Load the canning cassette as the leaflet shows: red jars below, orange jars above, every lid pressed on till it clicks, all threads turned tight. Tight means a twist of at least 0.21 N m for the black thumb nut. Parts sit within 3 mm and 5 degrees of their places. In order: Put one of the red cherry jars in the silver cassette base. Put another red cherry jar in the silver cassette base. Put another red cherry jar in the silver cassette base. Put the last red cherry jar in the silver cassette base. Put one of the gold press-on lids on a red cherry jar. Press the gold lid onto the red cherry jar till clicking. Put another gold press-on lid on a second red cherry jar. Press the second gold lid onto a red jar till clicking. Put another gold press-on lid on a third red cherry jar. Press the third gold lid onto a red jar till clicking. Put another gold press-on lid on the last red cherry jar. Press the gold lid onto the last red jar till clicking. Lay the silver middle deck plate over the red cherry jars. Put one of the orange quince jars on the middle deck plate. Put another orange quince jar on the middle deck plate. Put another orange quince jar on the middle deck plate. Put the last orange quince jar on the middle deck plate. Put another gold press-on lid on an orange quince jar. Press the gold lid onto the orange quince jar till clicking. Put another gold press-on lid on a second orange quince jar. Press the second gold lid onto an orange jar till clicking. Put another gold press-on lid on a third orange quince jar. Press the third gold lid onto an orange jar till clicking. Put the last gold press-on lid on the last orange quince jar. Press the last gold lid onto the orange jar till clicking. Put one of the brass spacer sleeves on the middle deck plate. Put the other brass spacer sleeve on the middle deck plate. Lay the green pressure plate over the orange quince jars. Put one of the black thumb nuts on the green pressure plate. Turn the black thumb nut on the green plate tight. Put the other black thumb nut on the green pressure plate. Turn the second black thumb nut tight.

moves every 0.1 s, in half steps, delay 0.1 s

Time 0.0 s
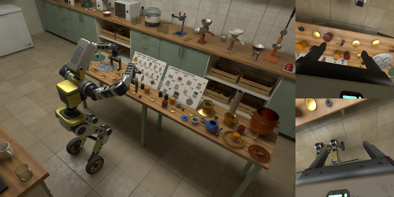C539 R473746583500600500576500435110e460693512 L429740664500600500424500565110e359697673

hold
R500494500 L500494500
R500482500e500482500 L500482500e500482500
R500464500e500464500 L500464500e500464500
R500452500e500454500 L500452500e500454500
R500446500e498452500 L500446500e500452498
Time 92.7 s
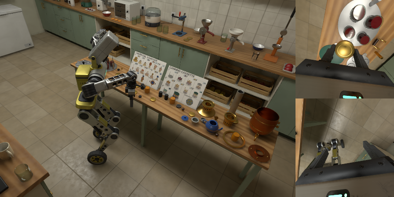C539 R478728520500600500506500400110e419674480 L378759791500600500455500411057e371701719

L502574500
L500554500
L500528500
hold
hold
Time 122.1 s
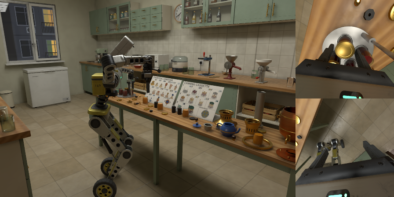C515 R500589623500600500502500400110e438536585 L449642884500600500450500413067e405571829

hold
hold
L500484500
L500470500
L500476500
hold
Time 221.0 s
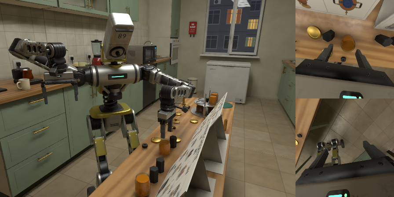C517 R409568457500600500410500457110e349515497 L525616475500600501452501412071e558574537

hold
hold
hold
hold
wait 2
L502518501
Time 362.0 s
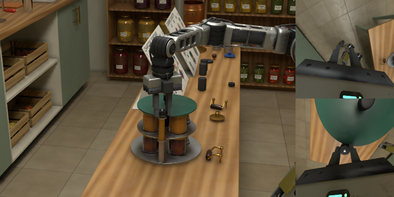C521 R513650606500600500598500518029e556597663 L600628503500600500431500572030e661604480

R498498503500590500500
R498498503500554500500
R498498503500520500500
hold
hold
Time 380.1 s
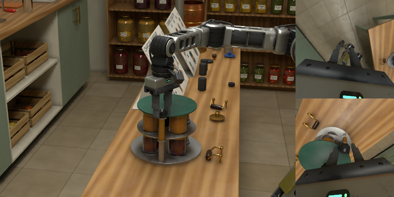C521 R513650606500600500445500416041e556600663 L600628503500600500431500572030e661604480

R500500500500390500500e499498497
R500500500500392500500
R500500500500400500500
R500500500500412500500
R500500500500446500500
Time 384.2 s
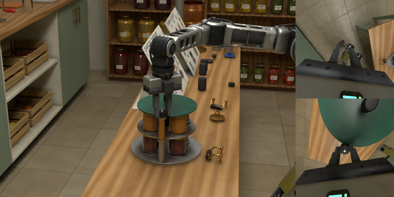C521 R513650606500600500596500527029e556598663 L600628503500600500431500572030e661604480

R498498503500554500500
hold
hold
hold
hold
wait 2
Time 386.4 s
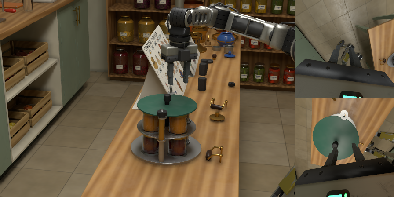C521 R529634642499600500590501544045e569592702 L600628503500600500431500572030e661604480

R546488597501460498500e559508581
R545488598501458498500
R545490598501458498500
R545494598501460498500
R545496598501460498500
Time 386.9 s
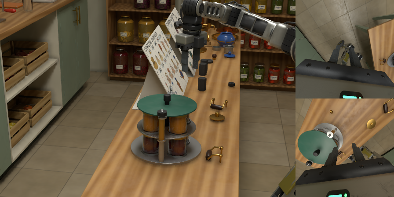C521 R542631668499600500567501574045e586595722 L600628503500600500431500572030e661604480

R545498598501460498500
R546502597501460498500
R546506597500460500500
R545508598500460500500
R545510598501460498500
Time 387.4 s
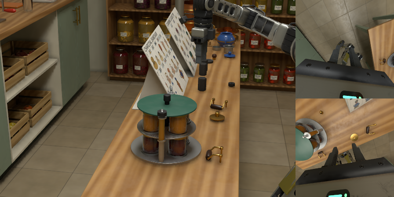C521 R554632694499600499536501593045e609602734 L600628503500600500431500572030e661604480

R545514598501460498500
R544518597500460500500
R544522597502460501500
R545526595503460499500
R546530597501460498500
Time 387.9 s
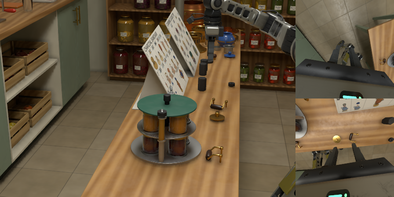C521 R566637720500600500500500600045e631608737 L600628503500600500431500572030e661604480

R545532598500460500500e573496496
R545536598500460500500e573474491 Le502500501
R545538595502460501500e563470489
R545540595502460501500
R544542597502460501500
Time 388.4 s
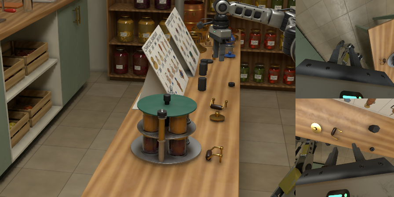C521 R578647746500600499464501593045e649605735 L600628503500600500431500572030e661604480

R544544597502460501500
R545542595502460501500
R545542595501460498500
R545542595501460498500e496510502
R542544596502460501500
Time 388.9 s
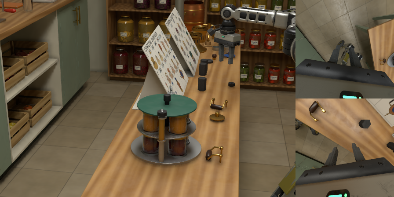C521 R591658772500600499433501575045e652605734 L600628503500600500431500572030e661604480

R541546593502460501500
R541548591502462501500
R532548574502470501500
R518548546502480501500
R505538522503490499500
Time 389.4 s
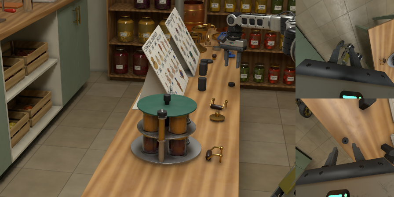C521 R601671792500600499415500552045e645608736 L600628503500600500431500572030e661604480

R500518507501496498500
R497504501
hold
hold
hold
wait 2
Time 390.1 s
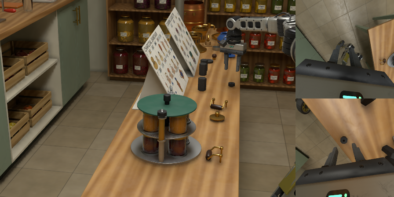C521 R600673793500600500414500551045e643608736 L600628503500600500431500572030e661604480

R501504498500508500500
R501510498500518500500
R501514498499526502500
R500516500500532500500
R503520499500534500500
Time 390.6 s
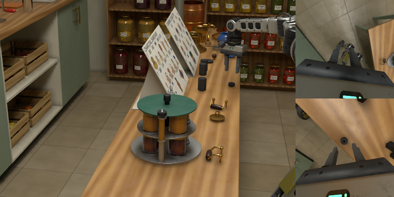C521 R601676793500600500424500565045e643609736 L600628503500600500431500572030e661604480

R501530498500534500500
R503552499500522500500
R500568500500508500500
R500562500
R500542500502500501500
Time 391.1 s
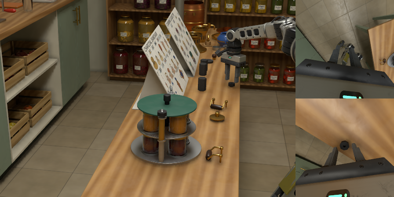C521 R601689793500600499436500577045e640612736 L600628503500600500431500572030e661604480

R500522500
hold
hold
R500498500500500500460
R500500500500500500460
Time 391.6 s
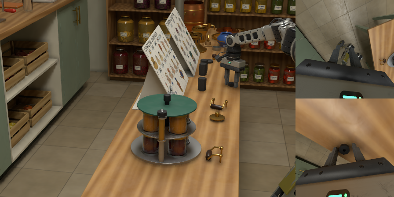C521 R601692793500600500436500577043e639613736 L600628503500600500431500572030e661604480

R500500500500500500460
R500500500500500500490
R500500500500500500490
R500500500500500500490
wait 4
R500474500
R499444497
R498416492498498499500
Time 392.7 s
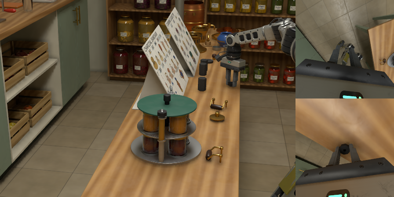C521 R601688793500600500436500577029e642611736 L600628503500600500431500572030e661604480

R492402483498492499500e532480494
R481404462500484500500
R472416443500474500500
R462434425500468500500
R456452414498462499500
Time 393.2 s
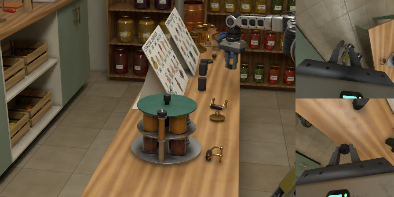C521 R596665783500600501426499567029e650606734 L601628503500600500431500572030e661604480

R454464411498460499500
R453468408498460499500
R453470408497462501500
R454470411497462501500e488506504
R452472410498460499500
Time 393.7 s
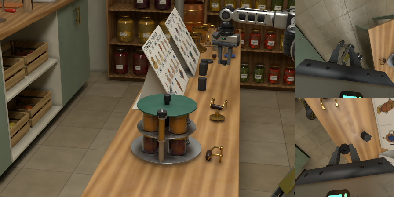C521 R584655760500600500407500537029e651604734 L600628503500600500431500572030e661604480

R452474410500460500500
R454476411500460500500
R454476411497460501500
R454478411497460501500
R454480411500462500500
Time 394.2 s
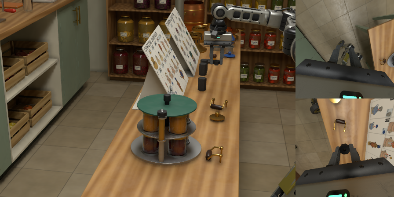C521 R571648736500600500400500501029e641604736 L600628503500600500431500572030e661604480

R454484411500462500500
R454486411498462499500
R454486411498462499500
R454488411500460500500
R454490411499460502500
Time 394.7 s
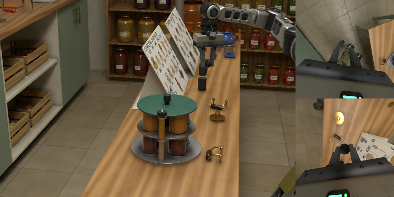C521 R559644712500600500406501466029e622604737 L600628503500600500431500572030e661604480

R456490412499462502500
R454492411500462500500
R453494412500460500500
R453496412500460500500
R456496412499462502500e417494459 Le500502500
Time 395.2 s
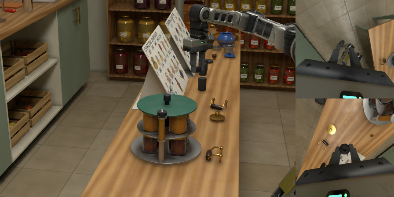C521 R546642688500600500425501434029e599605730 L600628503500600500431500572030e661604480

R454496411497462501500e421490454
R453496412500462500500
R455498413500462500500
R458498416499464502500
R465498431499470502500
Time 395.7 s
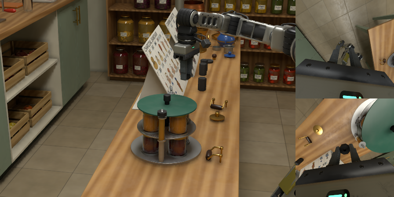C521 R534641665501600500453501412029e578604716 L600628503500600500431500572030e661604480

R474498451499478502500
R487500476
R496500491500496500500
R500500500
R500500500500500500500
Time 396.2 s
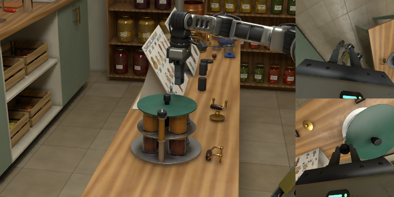C521 R530641656500600500465500406029e573604710 L600628503500600500431500572030e661604480

hold
hold
hold
R483502508
R469504516
R467506515
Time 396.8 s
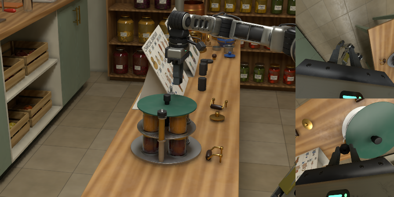C521 R526641658500600500465500406029e573604710 L600628503500600500431500572030e661604480

R474508512
R484510507
R494514501
R500516500
R500514500
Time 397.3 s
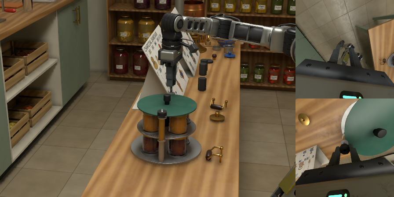C521 R523644659500600500465500406029e572605709 L600628503500600500431500572030e661604480

R500508500
hold
hold
hold
R500508500
R500516500
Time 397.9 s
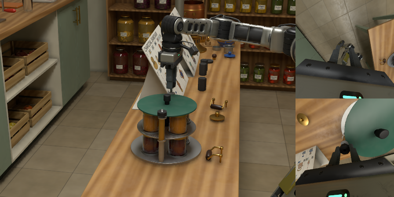C521 R523646659500600500465500406029e572606709 L600628503500600500431500572030e661604480

R500520500
R500518500
R500512500
hold
hold
R499504502500536500500e501494503
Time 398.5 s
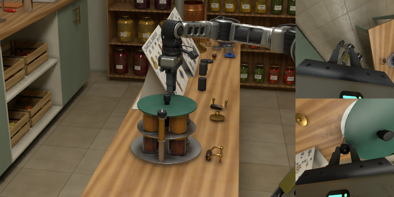C521 R523649659500600500465500406029e572607709 L601628503500600500431500572030e661604480

R499504502500574500500
R499504502500594500500
R499504502500600500500
R499504502500604500500
R499504502500604500500e498498499
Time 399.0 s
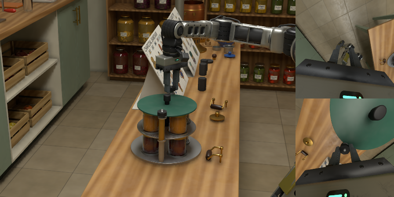C521 R523649659500600500412500452029e573607710 L601628503500600500431500572030e661604480

R499504502500604500500
R499504502500606500500
R499504502500606500500
R499504502500604500500e498500499
R499504502500604500500
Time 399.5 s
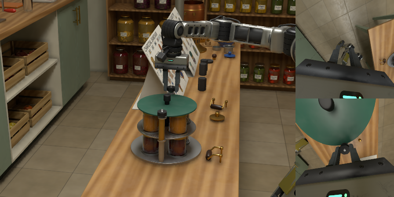C521 R523649659500600500410500543029e573607710 L601628503500600500431500572030e661604480

R499504502500606500500
R499504502500606500500
R499502502500604500500e498496499
R499502502500604500500
R499502502500606500500
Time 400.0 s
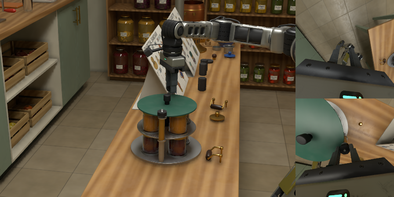C521 R523649659500600500483500598029e573607710 L600628503500600500431500572030e661604480

R499502502500606500500
R499502502500604500500e498498499
R499502502500604500500
R499502502500604500500
R499502502500604500500
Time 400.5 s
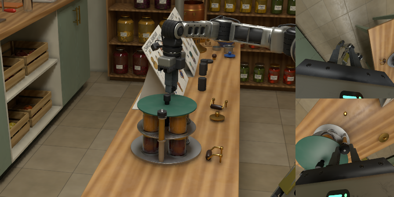C521 R523649659500600500571500571029e573607710 L601628503500600500431500572030e661604480

R499502502500604500500e498498499
R499502502500604500500
R499502502500602500500
R499502502500594500500
R499502502500582500500e498496499
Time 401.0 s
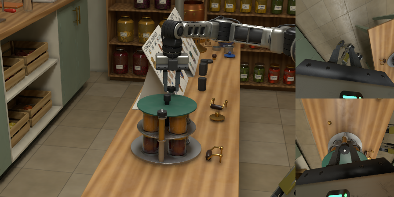C521 R523649659500600500599500485029e572607709 L601628503500600500431500572030e661604480

R499502502500552500500
hold
hold
hold
R499502502500500500512
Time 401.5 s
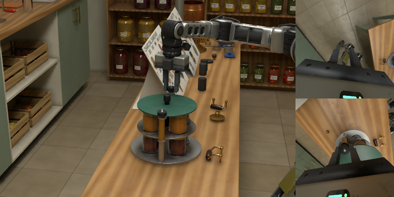C521 R523649659500600500589500455029e573607710 L601628503500600500431500572030e661604480

hold
hold
hold
R499498497500478500500
R498500499500442500500
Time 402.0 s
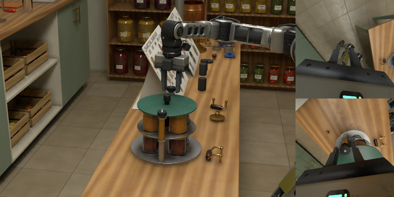C521 R523650659500600500592500460041e572607710 L600628503500600500431500572030e661604480

R500500500500412500500
R502500501500398500500
R500500500500392500500
R500500500500390500500e502494504
R500500500500392500500
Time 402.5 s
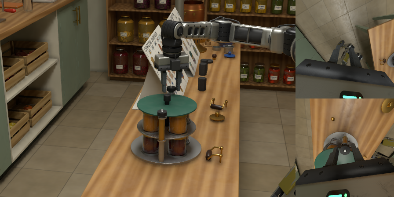C521 R522650659500600500588500548041e573607710 L600628503500600500431500572030e661604480

R500500500500392500500
R500500500500390500500
R500500500500390500500
R500500500500392500500e498496499
R500500500500392500500
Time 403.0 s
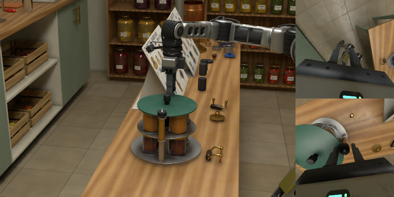C521 R523650659500600500507500600041e573607710 L600628503500600500431500572030e661604480

R500500500500390500500
R500500500500390500500
R500500500500390500500
R500500500500392500500e498496499
R500500500500392500500
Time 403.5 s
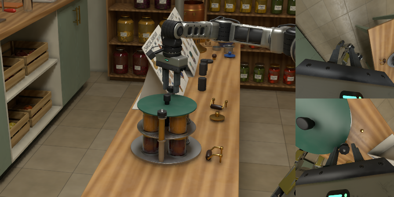C521 R523650659500600500420500559041e573607710 L600628503500600500431500572030e661604480

R500500500500390500500
R500500500500390500500
R500500500500392500500e498496499
R500500500500392500500
R500500500499390502500
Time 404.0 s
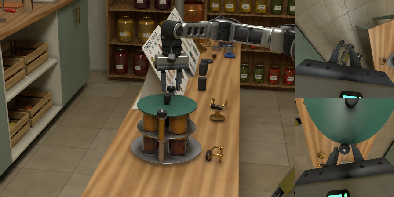C521 R523650659501600500407500464041e572607709 L600628503500600500431500572030e661604480

R500500500499390502500
R500500500500392500500e498496499
R500500500500392500500
R500500500500390500500
R500500500500394500500
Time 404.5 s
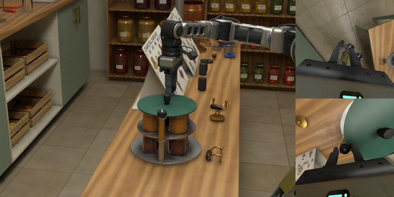C521 R523650659501600500480500402041e572607710 L600628503500600500431500572030e661604480

R500500500500402500500e498496499
R500500500500428500500
R500500500499466502500
hold
R500500500500500500500
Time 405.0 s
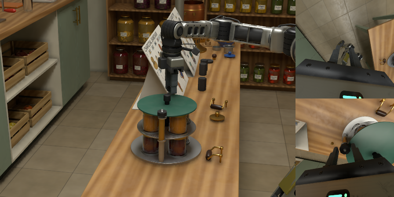C521 R523650659500600500531500405041e573607710 L600628503500600500431500572030e661604480

R500500500
R500500500500500500460
hold
hold
hold
R499500502500520500500
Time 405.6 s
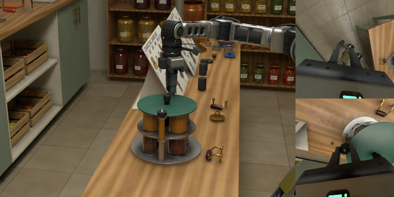C521 R523650659500600500532500405029e573607710 L600628503500600500431500572030e661604480

R499500502500558500500
R499500502500588500500
R499500502500602500500e498498499
R499500502500608500500
R499500502500610500500
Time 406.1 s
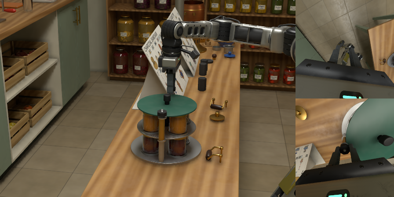C521 R523650659500600500458500409029e573607710 L601628503500600500431500572030e661604480

R500500500500610500500
R500500500500610500500e498498499
R500500500500610500500
R500500500500610500500
R499500502500608500500e498496499
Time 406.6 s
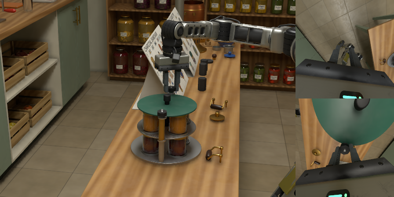C521 R523650659500600500401500487029e573607710 L600628503500600500431500572030e661604480

R500500500500608500500
R497500501500610500500
R497500501500610500500
R497500501500610500500e498498499
R497500501500610500500
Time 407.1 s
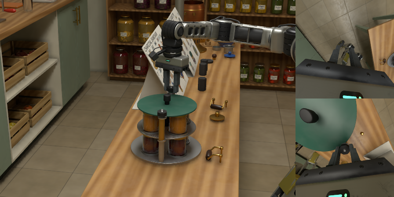C521 R523650659500600500436500577029e573607710 L601628503500600500431500572030e661604480

R497500501500610500500
R497500501500610500500
R497500501500610500500e498496499
R497498501500608500500
R497498501500608500500
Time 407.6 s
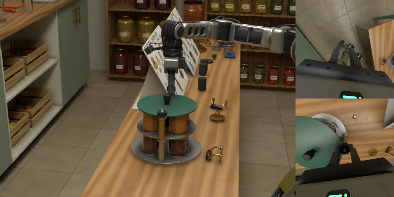C521 R523650659500600500530500595029e572607710 L601628503500600500431500572030e661604480

R497498501500610500500
R497498501500610500500e502496504
R499498502500610500500
R499498502500610500500
R499498502500610500500
